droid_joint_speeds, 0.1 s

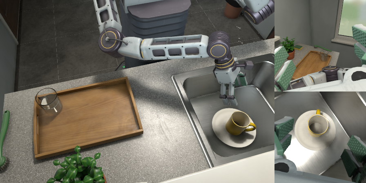R joints 65 7 -62 80 -131 75 20, 675 144 985, 42 38 -83, 67 -74 0, 99. L joints 64 26 -31 140 -116 63 49, 370 -72 1376, 37 -93 -7, -87 -37 31, 112. Torso joints 336. Camera 1037 -338 1708, -54 13 -83, 25 97 -1

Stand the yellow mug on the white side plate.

done
